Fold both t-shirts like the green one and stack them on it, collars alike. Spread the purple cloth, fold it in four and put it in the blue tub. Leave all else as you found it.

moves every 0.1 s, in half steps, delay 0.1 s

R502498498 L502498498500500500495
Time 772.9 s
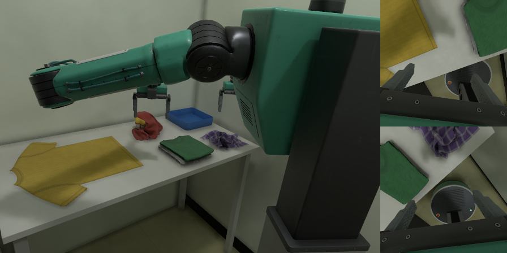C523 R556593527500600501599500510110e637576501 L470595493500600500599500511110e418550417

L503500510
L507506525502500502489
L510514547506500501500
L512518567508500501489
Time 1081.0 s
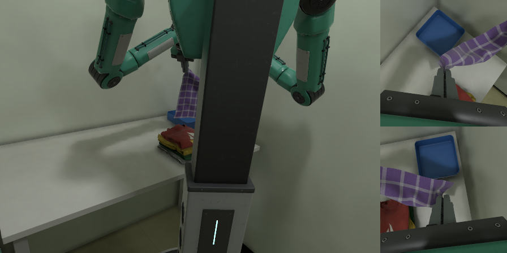C523 R547570588475588540580496560002e622558505 L499562574514588546593504463002e426556498

R493454479510510503500 L480454500510502503500
R494466485508506501500 L486466500506502501500
R497480492506504501500 L492480499504500500500
R500492496502502500500 L498492498502500500500
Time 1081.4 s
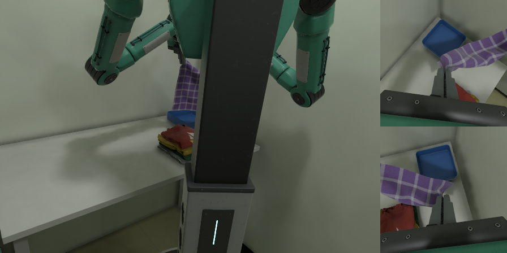C523 R546561584476584548584493554002e621559504 L495553574514585551592507462002e422553499

hold
hold
hold
hold
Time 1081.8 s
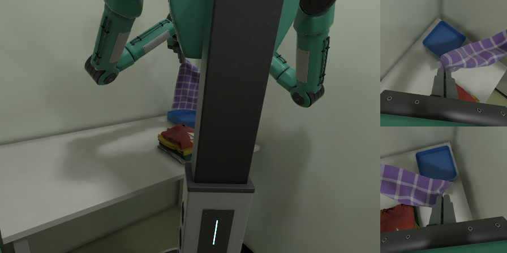C523 R546561584477585548584493554002e621559504 L495553574514585551592508462002e422553499

hold
hold
hold
hold
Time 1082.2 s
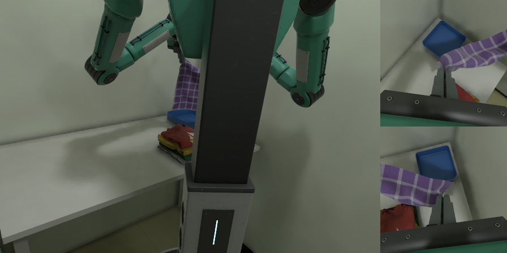C523 R546561584477585548584493554002e621559504 L495553574514585551592508462002e422553499

hold
hold
hold
hold
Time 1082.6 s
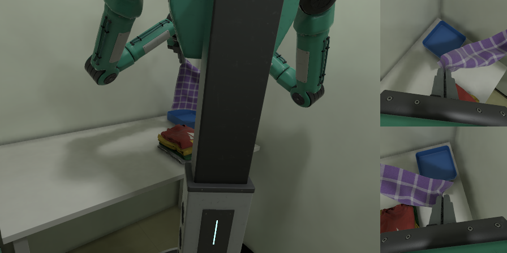C523 R546561584477585548584493554002e621559504 L495553574514585551592508462002e422553499

hold
hold
hold
Le517514494
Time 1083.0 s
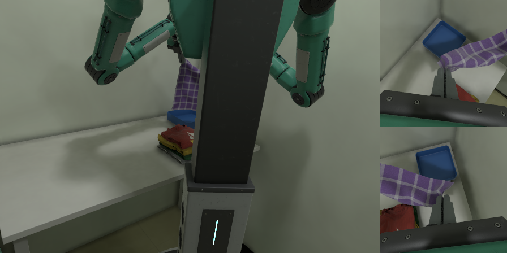C523 R546561584477585548584493554002e621559504 L495553574514585551592508462002e422553499

Le546536478
L502498498e569548467
Le578546464
Le580542466
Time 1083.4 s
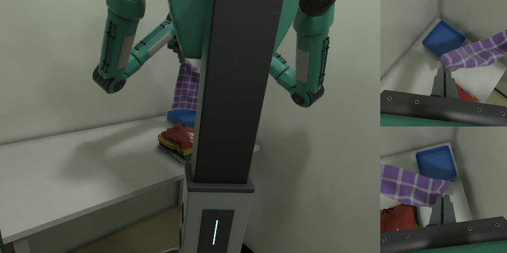C523 R546561584477585548584493554002e621559504 L495553575515585551592507462002e430559495

Le585538467
Le587532467
Le568520476
hold
